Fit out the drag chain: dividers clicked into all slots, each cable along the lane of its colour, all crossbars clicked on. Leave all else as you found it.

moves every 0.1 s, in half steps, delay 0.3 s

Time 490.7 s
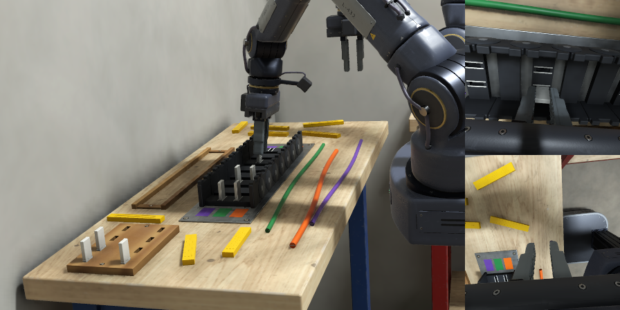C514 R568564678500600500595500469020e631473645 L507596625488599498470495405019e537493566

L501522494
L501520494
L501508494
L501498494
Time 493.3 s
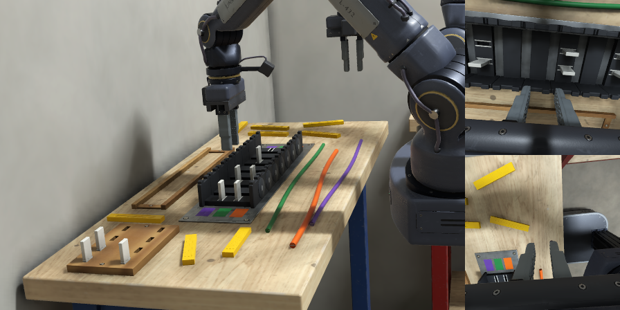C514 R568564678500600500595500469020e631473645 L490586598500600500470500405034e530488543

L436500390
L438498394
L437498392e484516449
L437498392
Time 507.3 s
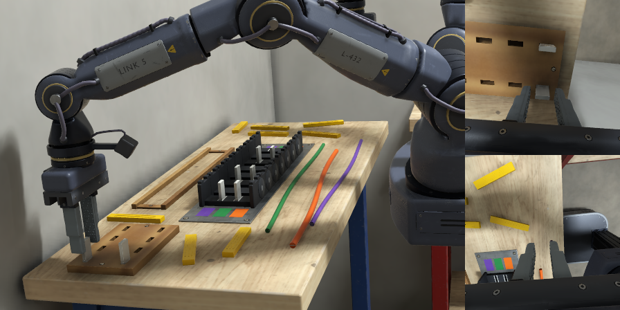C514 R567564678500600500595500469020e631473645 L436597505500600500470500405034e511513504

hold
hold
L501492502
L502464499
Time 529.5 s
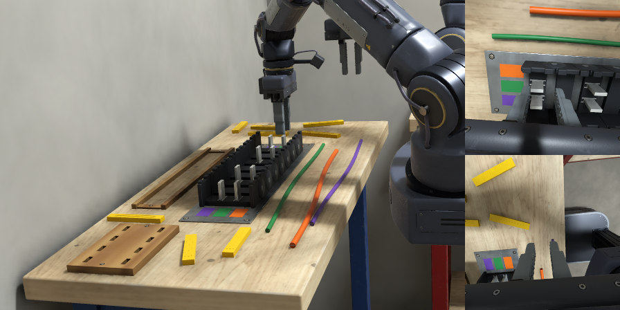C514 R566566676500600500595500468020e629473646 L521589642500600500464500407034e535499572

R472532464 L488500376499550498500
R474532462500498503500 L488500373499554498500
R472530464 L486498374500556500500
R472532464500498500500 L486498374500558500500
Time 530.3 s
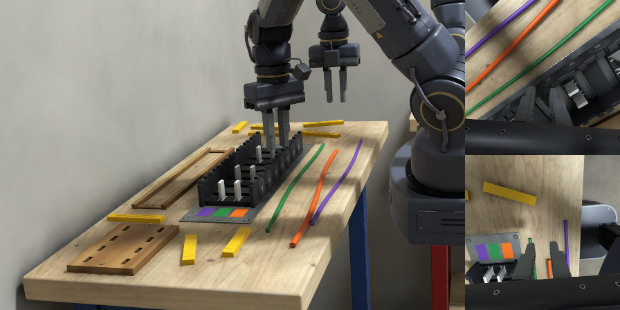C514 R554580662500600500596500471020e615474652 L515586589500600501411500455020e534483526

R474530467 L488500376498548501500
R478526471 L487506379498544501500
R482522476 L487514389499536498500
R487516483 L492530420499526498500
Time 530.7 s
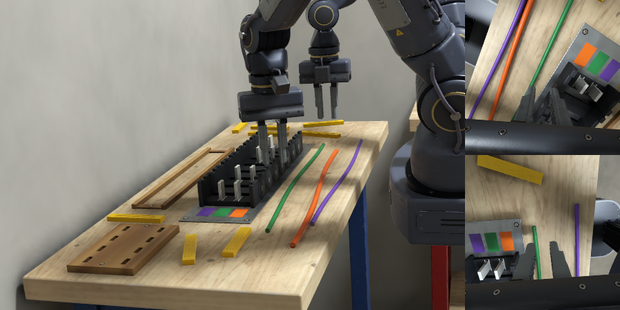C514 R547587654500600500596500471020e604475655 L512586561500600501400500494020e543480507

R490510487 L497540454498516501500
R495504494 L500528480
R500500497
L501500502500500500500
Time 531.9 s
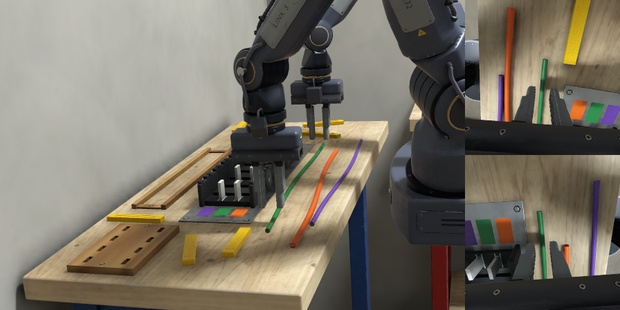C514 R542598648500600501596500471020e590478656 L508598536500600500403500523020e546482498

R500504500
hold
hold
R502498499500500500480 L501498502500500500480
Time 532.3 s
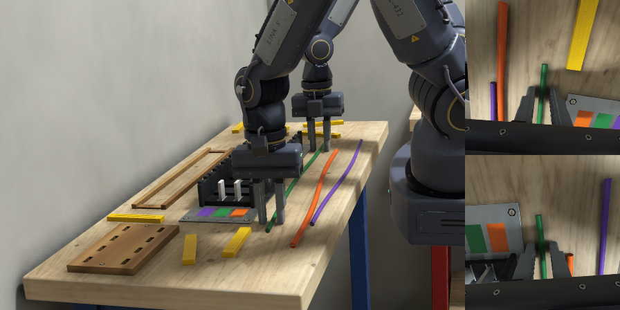C514 R542604648500600501596500471020e585480657 L508604536500600500403500524020e541485498

hold
hold
L502500499
hold
hold
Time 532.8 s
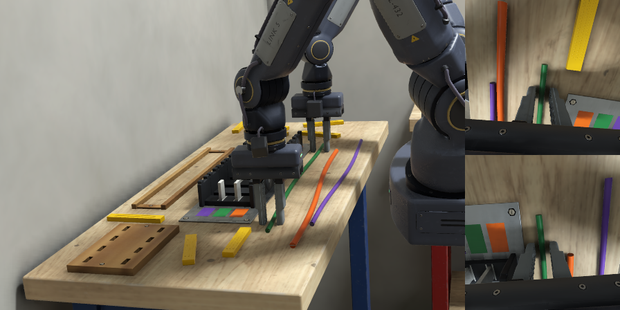C514 R542604648500600501596500471020e585481657 L508604536500600500403500523012e540485498

hold
hold
R501470502 L502470499
R500440503 L499440498
R490420513 L483418508500502500500
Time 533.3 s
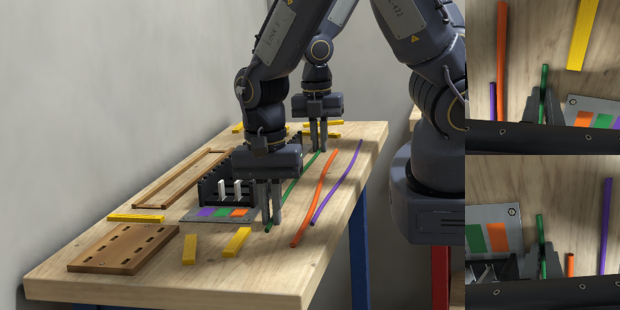C514 R542604648500600500596500471007e585481657 L508604536500600500403500524007e540485498

R470416526500502500500 L463416521500504500500
R441442545 L430442541498506501500
R423478557502502499500 L410478554498508501500
R427512553502502499500 L415510550497508500500
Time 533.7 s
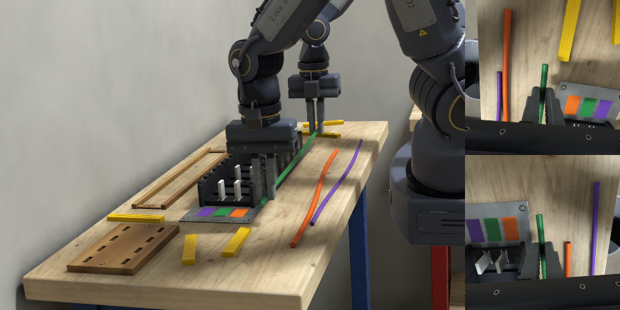C514 R540591649499600500596501471007e594477656 L505591537500600501403500524007e548481497

R446532541 L438530538498508501500
R475544524 L469544519
R496550511 L491552505
R502550503 L499550498
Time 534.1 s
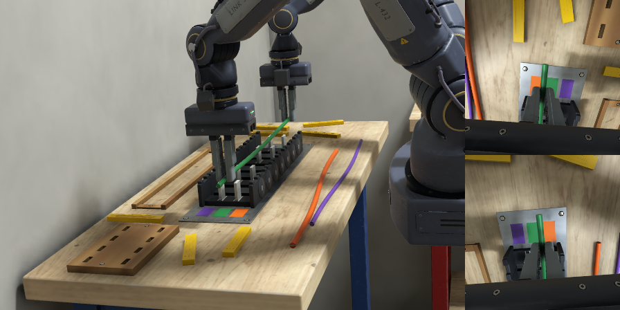C514 R524588659500600500595500470007e588480658 L488588548501600500405501530007e537486501

R501546502500502500500 L500544497500500500500
R501528502 L502528499
L502510499
hold
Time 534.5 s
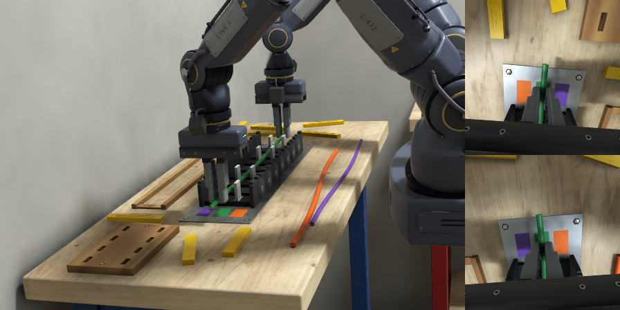C514 R522598661500600500595500470007e580485661 L486598550500600500405500531007e529491504

hold
hold
hold
R504500502502500499512 L502500499498500501512
hold
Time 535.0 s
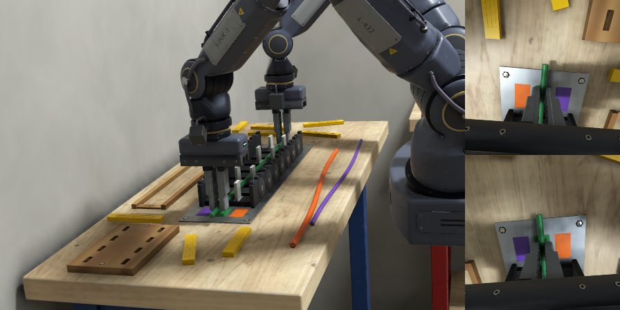C514 R522600661500600499595500469007e578486662 L486601550500600500405500531007e527493504

L502500499500500500500
hold
hold
hold
R502496499 L502496499
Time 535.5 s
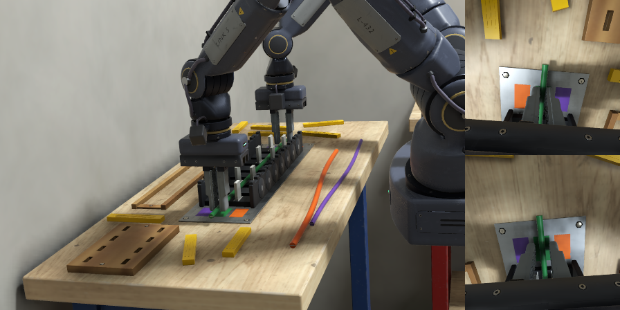C514 R522601661500600500595500469019e578486661 L486601550500600500405500531007e527493504

R502474499 L503474498
R502446496 L508450494
R520434474 L534446469
R543436447 L564458436
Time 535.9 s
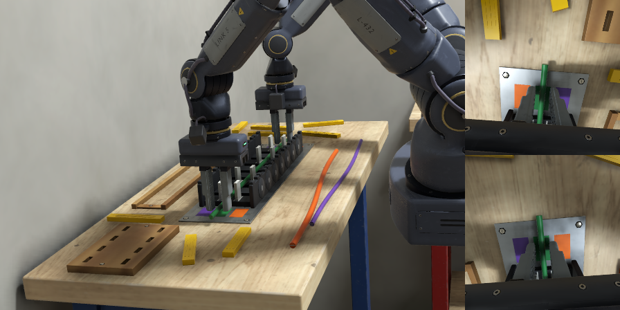C514 R522600661501600500595499469019e578486661 L486600549500600500405500531019e527493504

R563454421 L584474415
R573482408 L588492415500498500500
R577504403 L587502413
R575514407 L584504415
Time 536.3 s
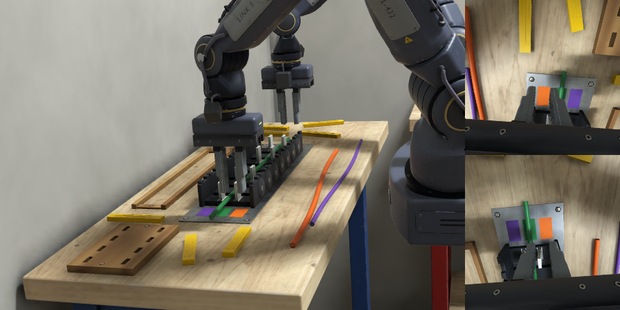C514 R528587653500600500595500469019e588480658 L495590540500600500405500531019e539485499

R556528432 L570512431
R532540463 L549520455
R513532485 L525514476
hold
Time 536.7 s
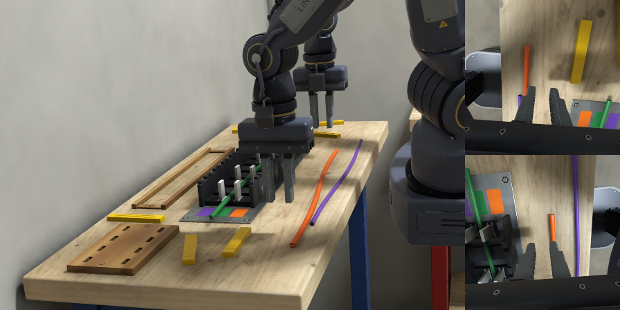C514 R544588633500600501595500469019e597475652 L514590522499600500405499530019e561477496

R502500499 L502500499
hold
R500502500 L502502499
R501520502500498500500 L500520497
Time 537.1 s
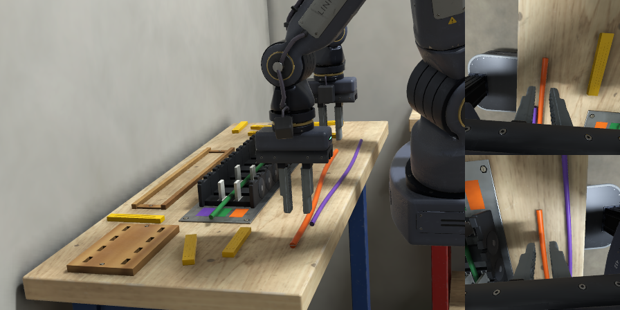C514 R547593630500600500595500469019e594475651 L518593517500600500405500530019e565475496

R501542502 L499540498500498500500
R498546501 L499544498
R500536500 L500538500
R503522500 L503524500
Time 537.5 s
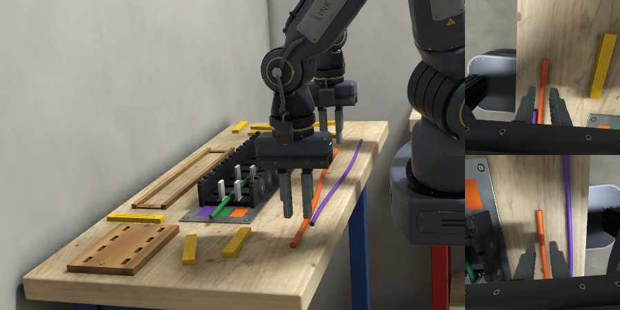C514 R547596630500600500595500470019e592476651 L518596517500600500405500530019e563476496

R503512500 L503512500
hold
hold
R503500500
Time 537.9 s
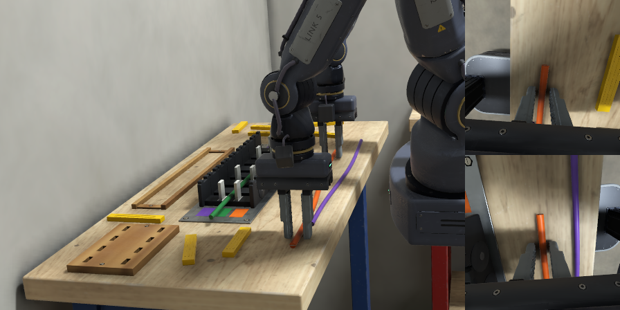C514 R546603630501600500595499470019e583479651 L518604517500600500404500529019e555480494

R503500500500498500481 L501498502500500500480
hold
hold
hold
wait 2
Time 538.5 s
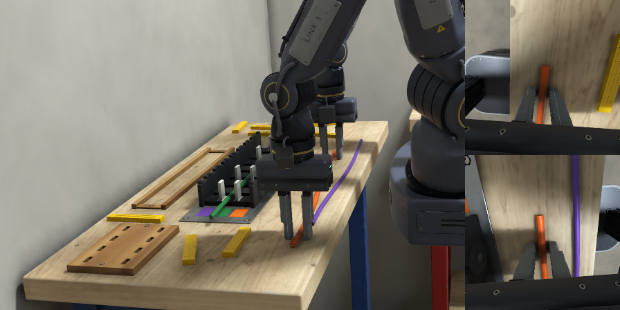C514 R547604630501600500596500471019e582479651 L518604517500600500404500529019e554480493

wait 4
L503500500
hold
hold
R501464502 L500466503
R497430510 L495430509
R484414535500502503500 L476414534
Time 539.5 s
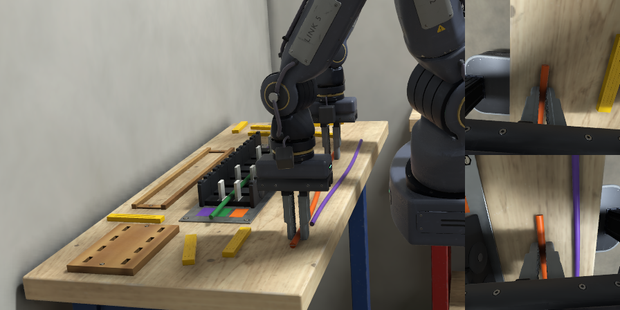C514 R547604630501600500596500471009e582479651 L518604517500600500404500529009e554480493

R466420564 L452418562500502500500
R452450585 L429450588
R446484597 L418484601e400534501
R446508597502502499500 L420508602500502500500
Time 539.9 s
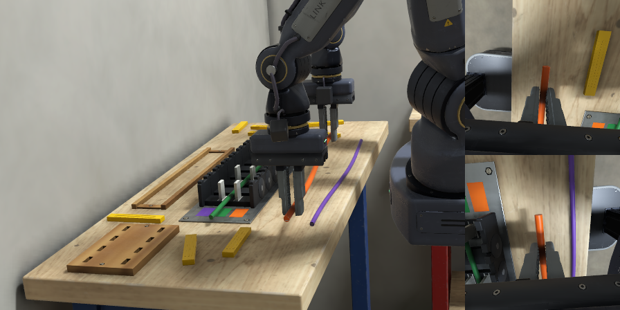C514 R545592634499600500595501470009e595476653 L515592520500600500404500529009e563476496

R455526583 L433524584
R477542548 L461542550
R495552519 L486556518
R501554502 L498556501
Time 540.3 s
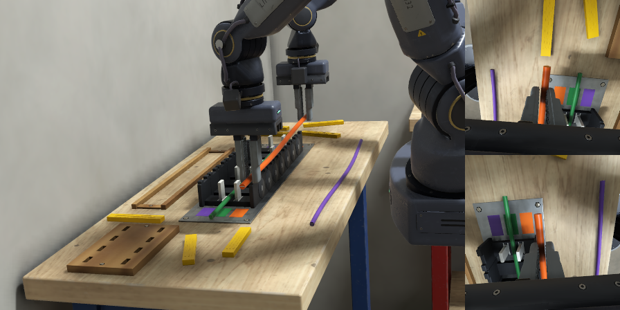C514 R533586653500600499595500469009e594478657 L499586541500600500405500531009e546482498

R502550499 L502552499
R502530499 L502532499
hold
L503500500
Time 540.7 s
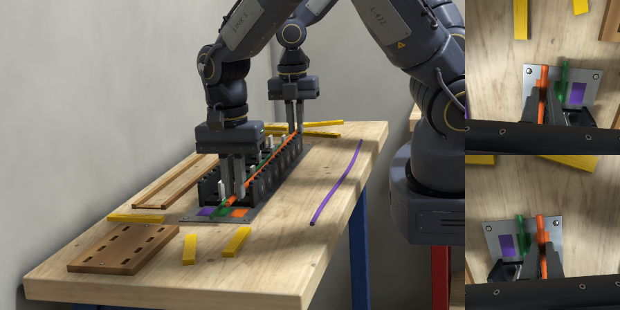C514 R530597659500600500595500469009e585482660 L493597547500600500405500531009e533489501

hold
hold
hold
hold
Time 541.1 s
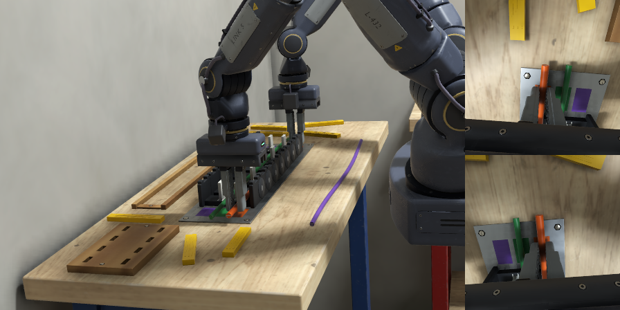C514 R530601659500600500595500469009e583483661 L493601548500600500405500531009e531490502

R499498498
hold
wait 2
R502500499500500500511 L503498500500500500511
hold
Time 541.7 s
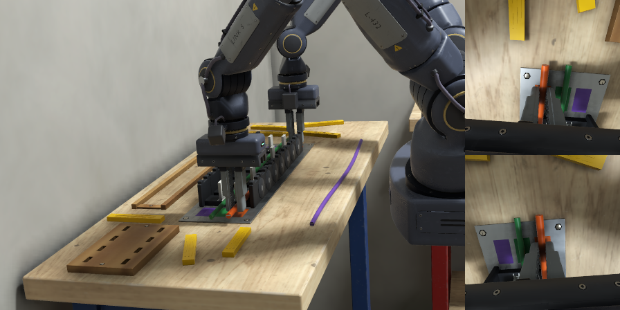C514 R529600659500600500595500469009e582484661 L493601547500600500405500531009e531490502

hold
hold
R504482499 L503484498
R507454500 L506456498
R535442490500498500500 L534442492
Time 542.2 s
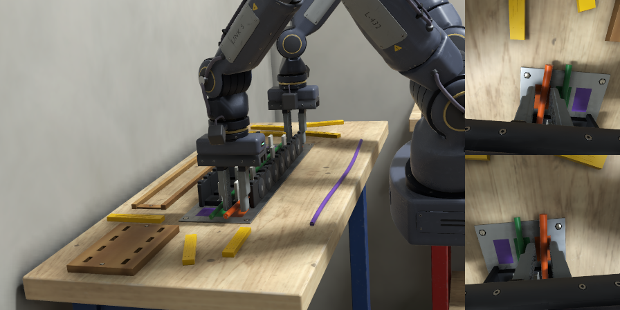C514 R529601659500600500595500469020e582484661 L493601548500600500405500531020e531490502

R583452479500496500500 L582452482
R618472470500494500500 L615472475
R630490468500494500500 L628490472
R615508472499494498500 L612508475
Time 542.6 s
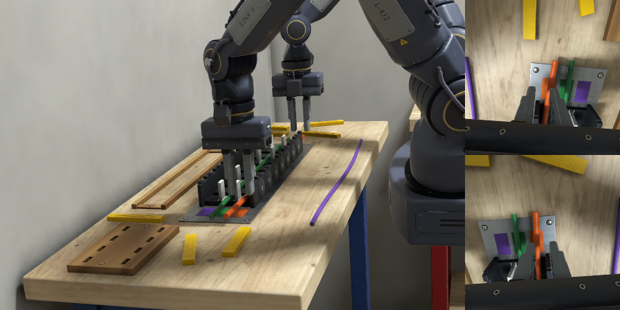C514 R535592658500600500595500470020e589480659 L499592546500600500405500531020e537486501

R585520480499496498500 L582520482
R552520485 L550518489
R522510493 L522508496
L506502498
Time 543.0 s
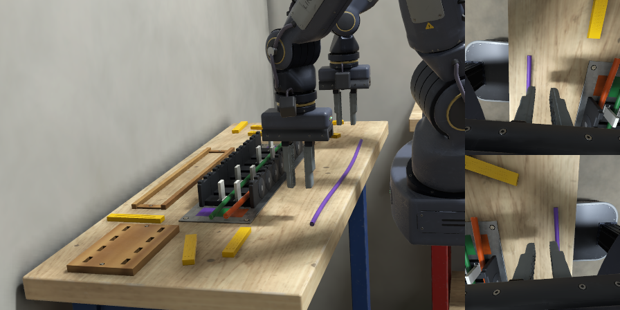C514 R560591651500600500597500474020e611474654 L524591541499600500405499531020e557477498

hold
hold
hold
R500522500 L500522500500498500500
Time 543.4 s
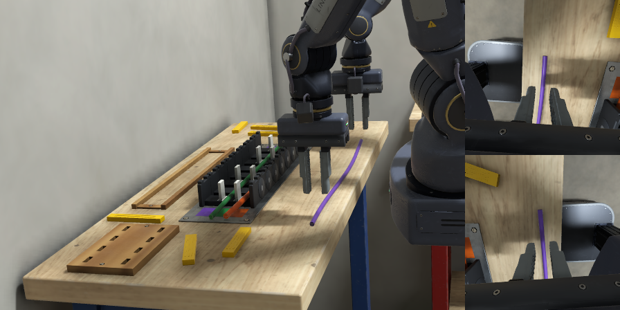C514 R565593650500600500597500474020e614474653 L528593540500600500405500531020e559476498

R500544500 L497544500
R499548498 L497548500
R500536497 L502536499
R502522499 L504522499
R503510500 L503512500
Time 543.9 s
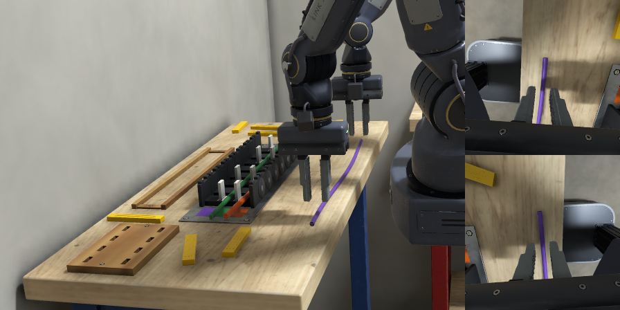C514 R564598650500600500597500474020e608475655 L528598540500600500405500530020e553478499

hold
hold
R502500499
R502500499500500500480 L502500499500500500480
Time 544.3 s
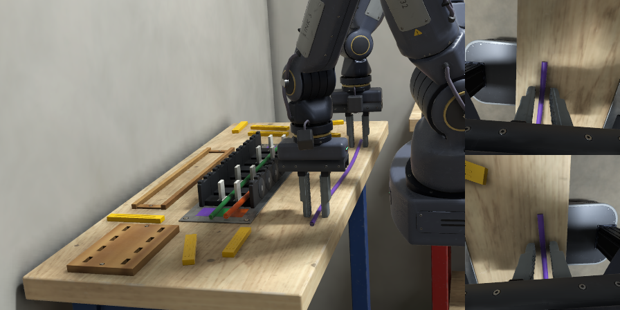C514 R564604650500600500597500474020e601476657 L527604540500600500405500530020e546481500

hold
hold
hold
hold
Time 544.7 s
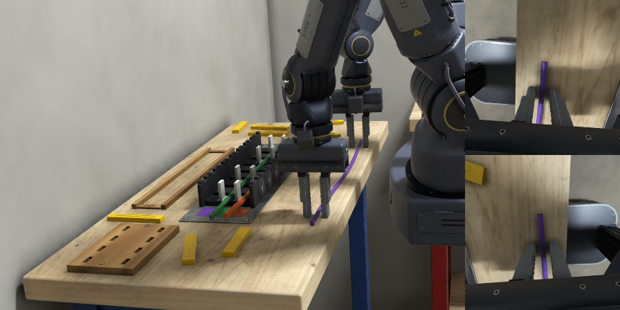C514 R564604650500600500597500474020e601476657 L527604540500600500405500530020e546481500

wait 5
R503498500
hold
hold
R500466503 L499464498
R492430506 L490430500
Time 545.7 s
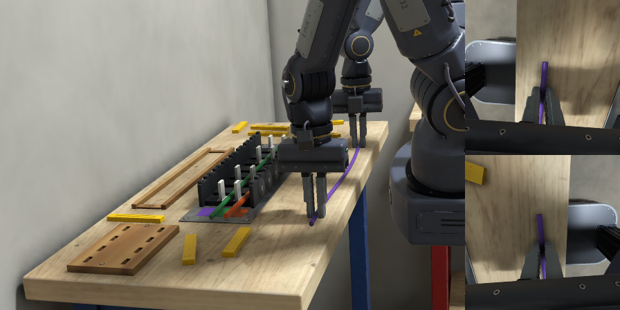C514 R564604650500600500597500474007e601476657 L527604540500600500405500530007e546481500

R464414512501502502500 L464414505
R429418522 L428418515
R396446532502502499500 L395446525
R380480537500504497500 L379480530e416534502
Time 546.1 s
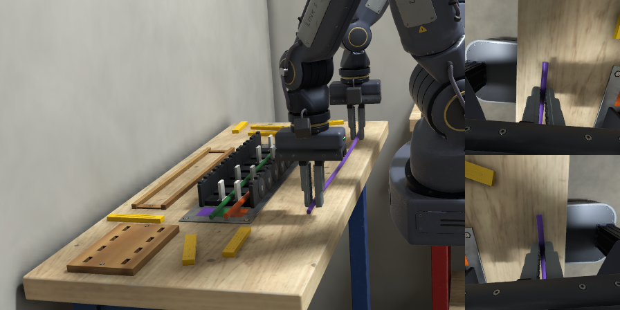C514 R564597650500600500597500474007e609475655 L526597540500600500405500530007e554478499

R368496538500504500500 L369496530
R370502537501504502500 L371500529
R387510534503504500500 L387510527500502503500
R405524530 L404522523
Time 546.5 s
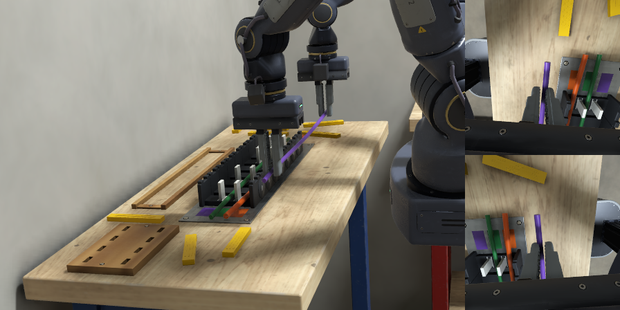C514 R543585656500600500596499472007e603476656 L507585546501600500405501530007e548480499

R443542518501502502500 L443540511
R479554509 L477552503
R498556504e464520502 L494554499
R501550502 L500550500
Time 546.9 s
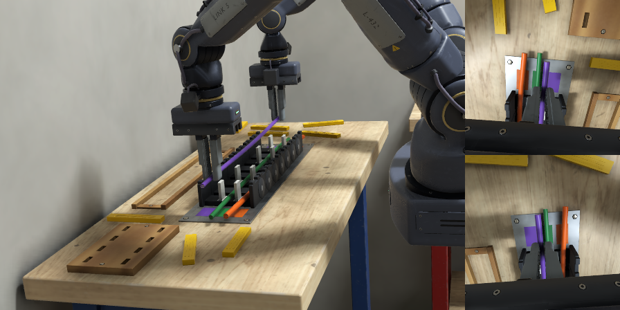C514 R518588663501600500595499470007e582484661 L482588552501600501405501531007e530491503

R501530502 L502532499
R503510500
hold
R503500500
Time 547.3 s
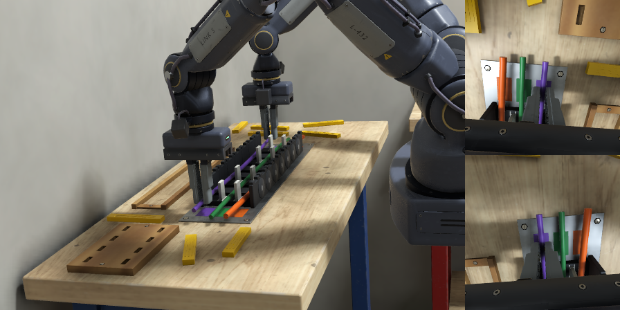C514 R515599663500600500595500469007e574488662 L479599553500600501405500531007e523496505

hold
hold
hold
R501498502500500500513 L502500499500500500513
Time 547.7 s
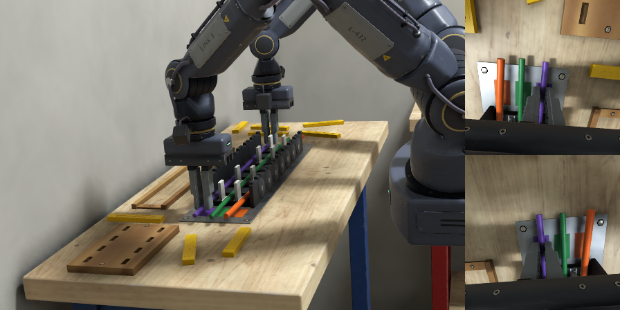C514 R515600663500600500595500469007e573489662 L479601553500600500405500531007e522497505

hold
hold
hold
L502498499
hold
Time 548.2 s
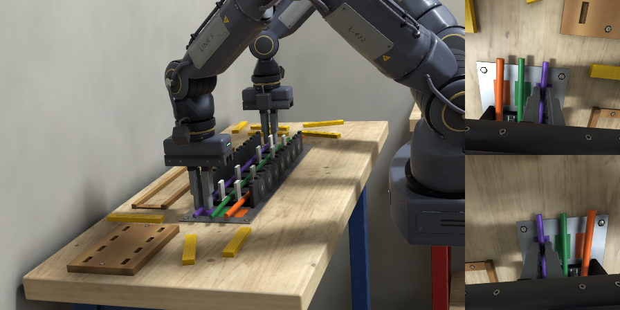C514 R515601664500600500595500469010e573489662 L479601553500600501405500531007e522497505

R502488499 L502488499
R502464499 L500466500
R507442502500508500509 L496444501498492501509
R521436511500528500500 L483434501498474501500
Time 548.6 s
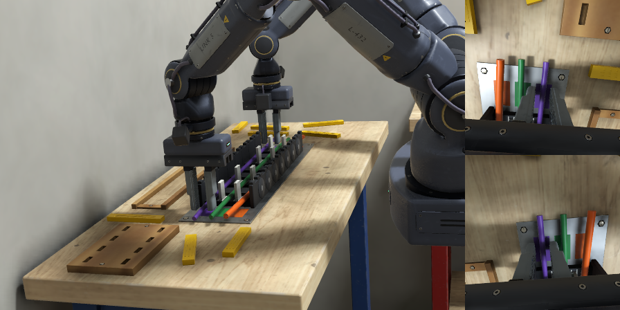C514 R515600664500600500595500469020e573489662 L479601553500600500405500531020e522497505

R534448522500548500500 L470446500500458500500
R541468527500562500500 L460468500502444499500
R541488527500568500500 L457488500500436500500
R541496527500572500500 L454494500500432500500
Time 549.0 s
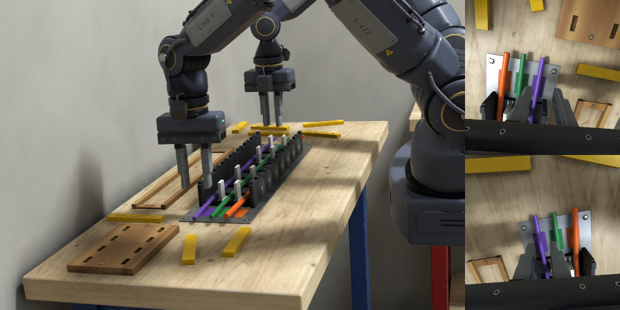C514 R518589666500600500590500456020e580485660 L476589553499600500402499518029e526493506

R540498525500570500500 L459496499500434500500
R538498524500572500500 L460498498500432500500e479518519
R538498524500572500500 L460500500500432500500e479518519
R535498523500570500500 L460502500500432500500e478518524
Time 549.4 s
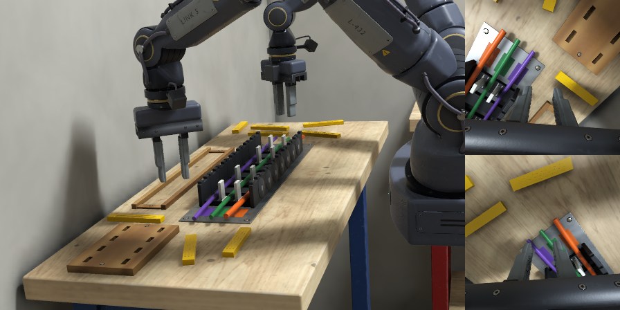C514 R526586672500600500556500417029e587480659 L466586553500600500404500471029e524494510

R535500523500570500500 L457504500498434501500e478520527
R538502524500570500500 L453506498500434503500
R541502527500572500500 L456514499501438502500
R545506529500570500500 L469530499500456500500
